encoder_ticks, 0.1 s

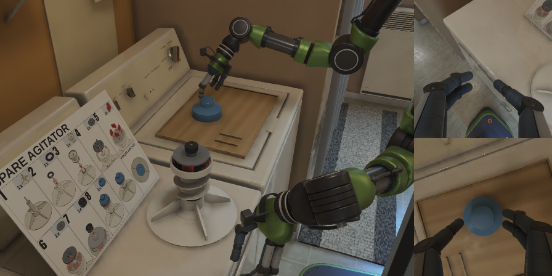R joints 5 16 85 35 -74 96, 662 -220 112, 32 -12 -94, -34 -94 0, 67, tips 0 -43 145, 12 42 147, -12 41 146. L joints 57 -5 113 47 -93 69, 399 520 138, 39 31 -87, 62 -79 0, 36, tips 0 27 146, 12 -26 147, -12 -26 147. Torso joints 812. Base. Camera 341 1038 776, 21 -80 -56, -97 -26 1
2102,2235,3016,2446,1204,3146,67,0,-43,145,12,42,147,-12,41,146,2697,1987,3337,2585,987,2834,36,0,27,146,12,-26,147,-12,-26,147,812,0,0,2048

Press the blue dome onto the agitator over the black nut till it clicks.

2100,2236,3014,2445,1206,3147,67,0,-42,145,12,41,146,-12,41,146,2697,1987,3337,2585,987,2834,36,0,27,146,12,-26,147,-12,-26,146,812,0,0,2048
